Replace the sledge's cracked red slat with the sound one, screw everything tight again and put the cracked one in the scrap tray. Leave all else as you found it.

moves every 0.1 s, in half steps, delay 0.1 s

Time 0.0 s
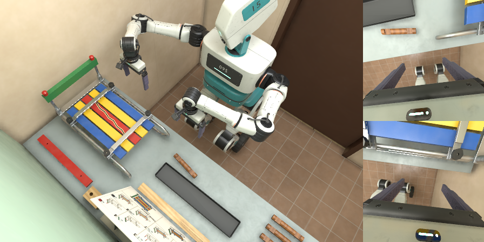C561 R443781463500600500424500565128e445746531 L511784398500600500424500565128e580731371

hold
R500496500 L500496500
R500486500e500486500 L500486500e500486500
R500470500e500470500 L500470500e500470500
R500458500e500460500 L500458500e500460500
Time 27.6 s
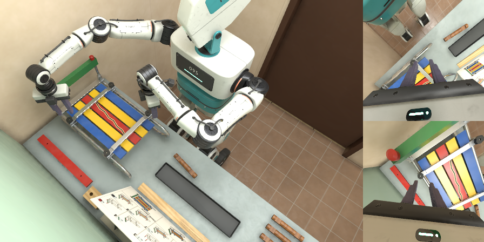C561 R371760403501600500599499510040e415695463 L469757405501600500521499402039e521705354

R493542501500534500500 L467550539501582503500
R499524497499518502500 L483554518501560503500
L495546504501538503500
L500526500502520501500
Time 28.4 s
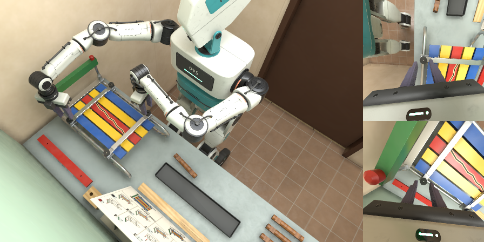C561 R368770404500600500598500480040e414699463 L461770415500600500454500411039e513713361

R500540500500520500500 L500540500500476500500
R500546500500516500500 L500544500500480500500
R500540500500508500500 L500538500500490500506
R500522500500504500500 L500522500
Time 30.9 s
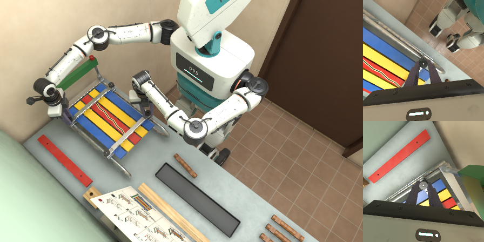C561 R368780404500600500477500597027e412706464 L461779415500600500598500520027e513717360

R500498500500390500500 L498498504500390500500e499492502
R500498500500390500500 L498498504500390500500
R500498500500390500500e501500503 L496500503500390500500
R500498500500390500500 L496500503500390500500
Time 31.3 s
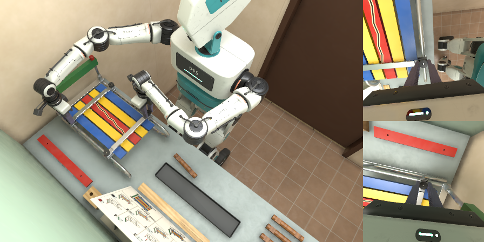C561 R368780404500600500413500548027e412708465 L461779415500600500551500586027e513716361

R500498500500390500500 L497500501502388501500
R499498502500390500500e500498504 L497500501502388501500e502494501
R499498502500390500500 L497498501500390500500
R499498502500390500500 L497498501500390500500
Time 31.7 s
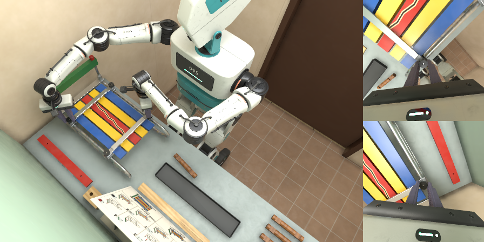C561 R368780404500600500405500468027e412708465 L461779415500600500469500595027e513715361

R499498502500390500500 L497500501500390500500
R499498502500390500500e499502502 L497500501499390502500
R499498502500390500500 L498500499499390502500
R499498502500390500500 L498500499500390500500e500492500
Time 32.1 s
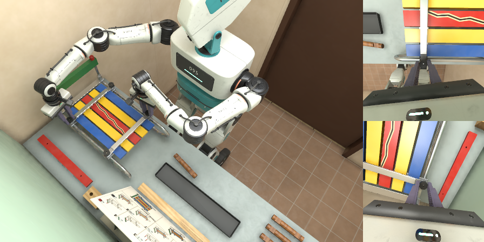C561 R368780404500600500451500413027e411709466 L461779415500600500414500551027e513715361

R497498501500390500500 L498498499500390500500
R497498501500396500514 L498498499500396500514
R497498501500428500509 L498498499500428500509
R497498501500466500500 L498500499500464500500
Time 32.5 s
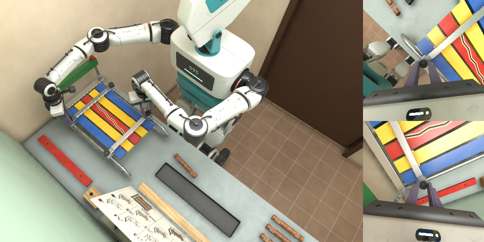C561 R368780404500600500530500405027e411710466 L461779415500600500404500472027e513714361

R498498499500488500500
L500500500500498500500
R502502501
hold
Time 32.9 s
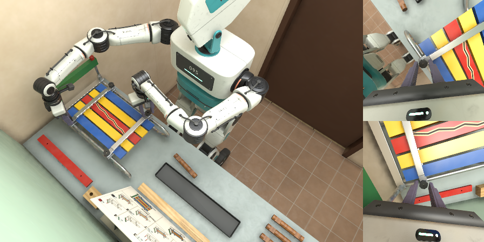C561 R368779404500600500546500411036e411710466 L461779415500600500410500457036e513714361

hold
hold
R500500500500546500500e502490496 L500500500500546500500
R500500500500592500500 L500500500500592500500e499498502
R501498498500610500500 L502498501500610500500
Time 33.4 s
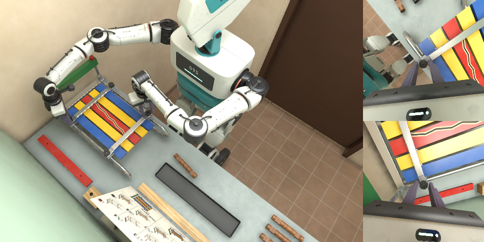C561 R368779404500600500541500409036e411710466 L461779415500600500408500461036e513715361

R501500498500610500500 L500498500500610500500
R500500500500610500500 L500500500500610500500
R500500500500610500500e502492496 L500500500500610500500e499500497
R500500500501610498500 L502500501500610500500
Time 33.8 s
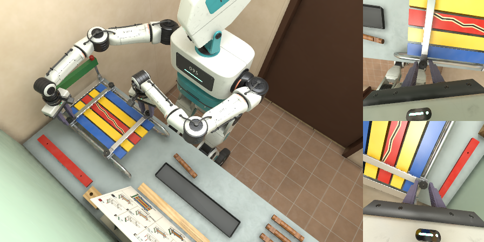C561 R368779404500600500452500412036e411709466 L461779415500600500413500550036e513715361

R500500500500610500500 L500500500500610500500
R502502501500610500500 L500500500500610500500
R500500500500610500500e501494498 L500502500500610500500e500500500
R500498500500610500500 L500502500500610500500
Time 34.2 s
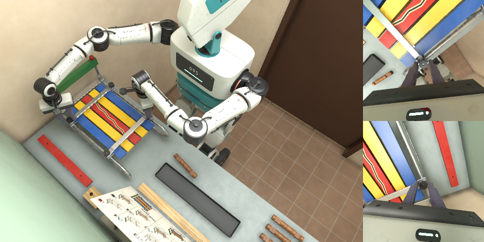C561 R368780404500600500406500467036e411709465 L461779415500600500469500595036e513716361

R500498500500610500500 L501500498500610500500
R500502500500610500500e502494496 L500500500500610500500
R500502500500610500500 L500500500499610502500
R500498500500610500500 L500500500499610502500
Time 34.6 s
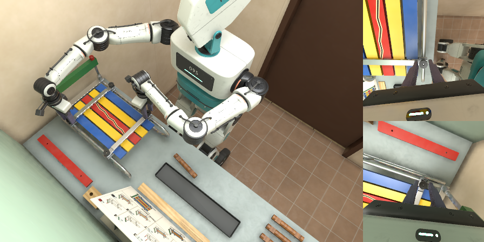C561 R368780404500600500418499557036e412707465 L461779415501600500558499581036e513717361

R500498500498610499500e501492498 L500500500500610500500e498496499
R500500500498610499500 L499500502500610500500
R500500500500610500500 L500498500500610500500
R502502501501610498500 L500500500500610500500
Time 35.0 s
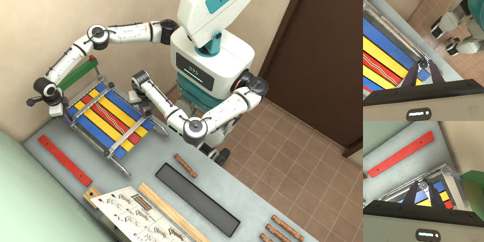C561 R368779404500600500487500599036e412706465 L461779415500600500599500511036e513717361

R500500500500610500500e502494496 L498500499500610500500
R500500500500610500500 L500500500500610500500
R500500500500610500500 L500500500500610500500e500498500
R500500500500610500500 L500500500500610500500
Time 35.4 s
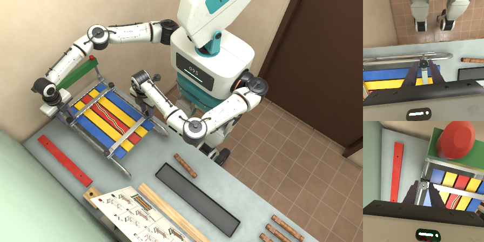C561 R368779404500600500565500576036e412705464 L461779415501600500575500434036e513718361

R500500500500610500500e504490497 L500500500502610501500
R500500500500610500500 L500500500502610501500
R501498498500602500484 L500500500500604500484e500498500
R500500500500570500500 L500500500500570500500
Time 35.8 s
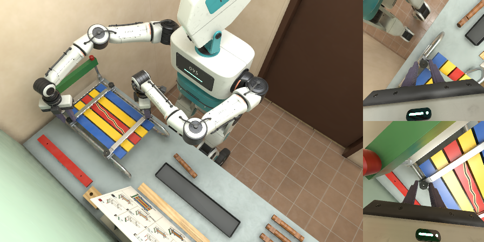C561 R368779404500600500600500503036e413704463 L461779415500600500501500400036e513718361

hold
R500502500500466500500 L500500500500466500500
R500500500500416500500 L500500500500416500500
R500500500500394500500e499506502 L500500500500394500500e500496500
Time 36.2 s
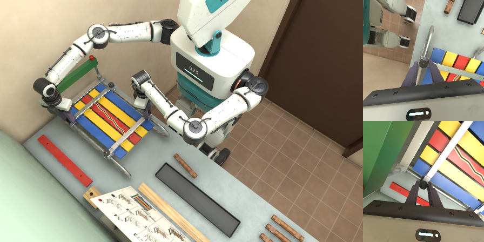C561 R368779404500600500597500476028e413703463 L461779415500600500474500403036e513718361

R500500500500390500500 L500500500500390500500
R500500500498390499500 L502500501500390500500
R500500500498388499490e498504504 L502500501500390500500
R500498500500388500500 L501500503500390500500e499492502
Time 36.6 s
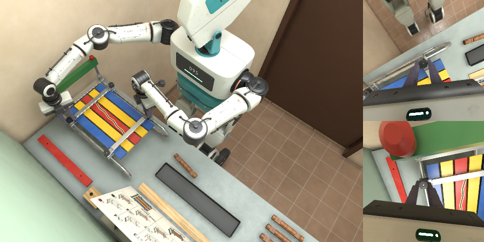C561 R368779404500600500580500560027e412705464 L461779415500600500559500419029e513718361

R500498500499390502500 L499500502500390500500
R500498500499390502500 L499500502500390500500
R500500500500390500500e501498503 L499500502500390500500
R500498500500390500500 L499500502500390500500
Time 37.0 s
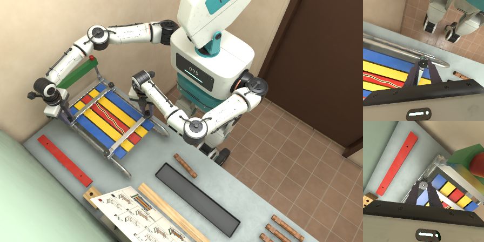C561 R368779404500600500508500600027e412706465 L461779415500600500599500490029e513717361

R500498500500390500500 L498500504500390500500
R500498500500390500500 L498500504500390500500
R500498500500390500500e500502500 L498500504500390500500e499494502
R500498500500390500500 L496500503502390501500
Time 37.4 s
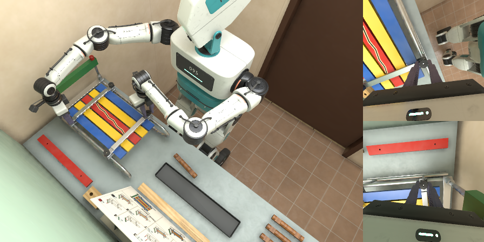C561 R368779404500600500431500573027e412707465 L461779415500600500575500567029e513717361

R500498500500390500500 L496500503502390501500
R500498500500390500500 L497500501500390500500
R500498500500390500500e501498498 L497500501500390500500e499494497
R500498500500390500500 L497500501499388502500
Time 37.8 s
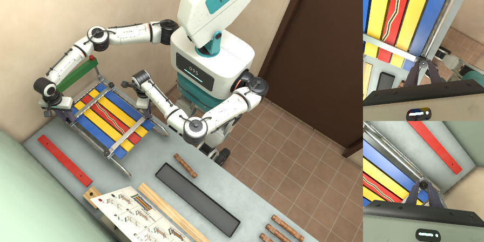C561 R368779404500600500400500498027e411709465 L461779415501600500501500600029e513716361

R500498500500390500500 L497500501499388502500
R500498500500390500500 L496500500499390502500
R500498500500390500500e500500500 L496500498500390500500e503492499
R500498500500390500500 L498500499500390500500
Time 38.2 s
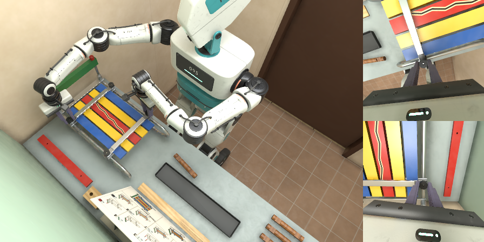C561 R368779404500600500434500425027e411709465 L461779415500600500426500567029e513716361

R500498500500390500500 L498500499499390502500
R500498500500390500500 L498500499499390502500
R500498500500396500515e501496498 L498500499500396500515
R500498500500428500509 L498500499500428500507
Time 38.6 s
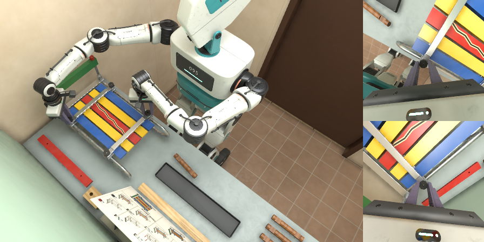C561 R368779404500600500512500401027e411710465 L461779415500600500400500491029e513714361

R500498500500464500500 L498500499500464500500
hold
R500500500500498500500
hold
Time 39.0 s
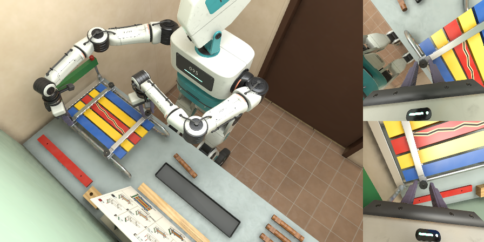C561 R368779404500600500545500411041e411709465 L461779415500600500410500457036e513714361

hold
hold
hold
R500500500500546500500 L500500500500546500500e499492502
R500500500500592500500 L500500500499592502500
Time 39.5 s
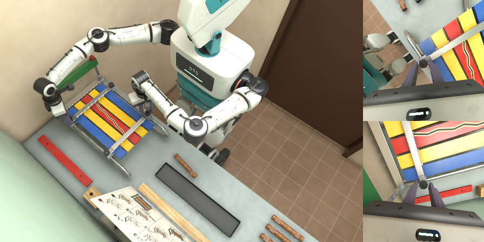C561 R368779404500600500545500411036e411710465 L461779415500600501410500457036e513714361

R500498500500608500500 L500500500499608502500
R500500500500610500500 L503500499500610500500
R499500502500612500500e500494500 L500500500500610500500
R500500500500610500500 L500500500500610500500
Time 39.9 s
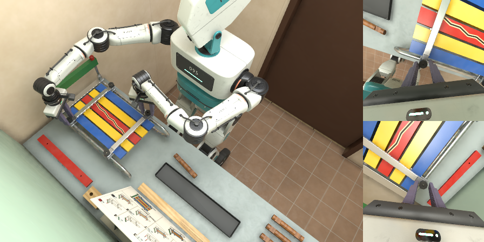C561 R368779404500600500482500402036e411710465 L461779415500600500402500521036e513715361

R500500500500610500500 L500500500498610499500
R500500500500610500500e501494498 L500500500498610499500e499498502
R500500500500610500500 L500500500500610500500
R501498498500610500500 L500500500500610500500
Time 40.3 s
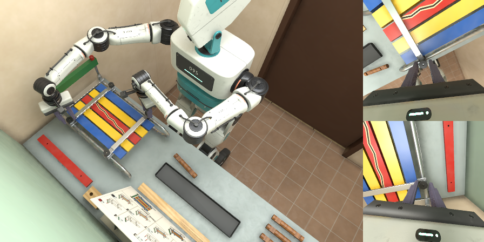C561 R368779404500600500410500457036e411708465 L461779415500600500459500591036e513716361

R502500501500610500500e499496497 L500500500500610500500
R500500500500610500500 L500500500500610500500
R500500500500610500500 L500500500500610500500e500500500
R500502500500610500500 L500500500500610500500
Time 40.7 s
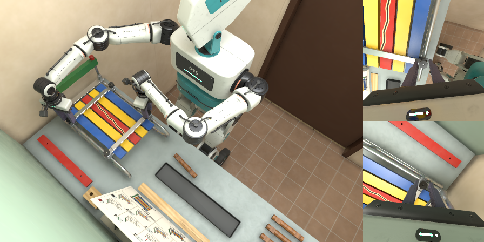C561 R368779404499600500404499528036e412708465 L461779415500600500531500595036e513717361

R500500500500610500500e502494496 L500500500499610502500
R499500502498610499500 L500500500499610502500
R500498500498610499500e501492498 L500500500500610500500
R500500500500610500500 L500500500500610500500e500496500
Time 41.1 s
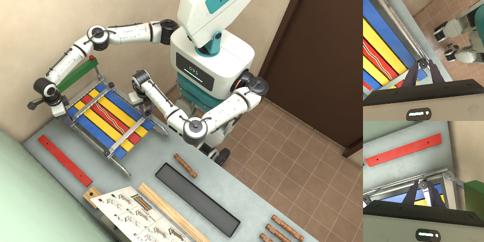C561 R368779404500600500466500594036e412707465 L461779415500600500595500531036e513717361

R501500498500610500500 L500500500500610500500
R502500501500610500500 L498498499500610500500
R499500502500610500500e502494496 L500500500500610500500
R500500500500610500500 L500500500500610500500
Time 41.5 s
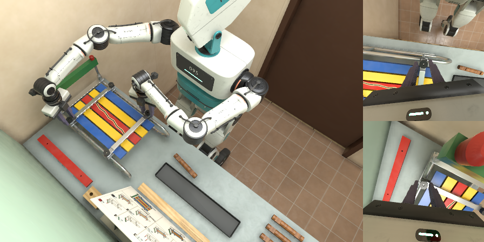C561 R368779404500600500538500593036e412705464 L461779415500600500592500460036e513717361

R501498498498610499500 L500500500500610500500
R500500500498610499500e501492498 L500500500500610500500e501496498
R499502502500610500500 L500500500500610500500
R501500498500602500484 L501500498500604500484
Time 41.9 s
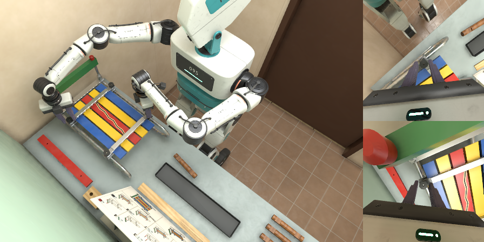C561 R368779404500600500597500524036e413704464 L461779415500600500522500402036e513717361

R501500498500570500500 L500500500502570501500
hold
R500500500500466500500 L500500500500466500500
R500500500500416500500e501500503 L500500500500416500500e502494501
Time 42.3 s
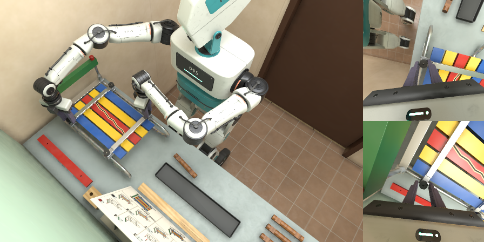C561 R368779404500600500596500472035e413704464 L461779415500600500470500405029e513718361

R500500500500394500500 L500500500500394500500
R500500500500390500500 L500500500500390500500
R499500502500390500500 L500500500500390500500
R500500500500388500490e499504502 L499500502500390500500e501496503
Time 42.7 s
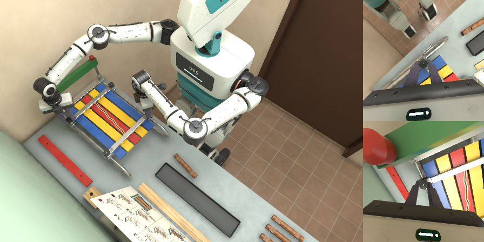C561 R368779404500600500590500543028e412705464 L461779415500600500541500409029e513717361

R500500500500390500500 L499500502500390500500
R500500500500390500500 L499500502500390500500
R500500500500390500500e499504502 L499500502500390500500
R500500500500390500500 L499500502500390500500e499494502
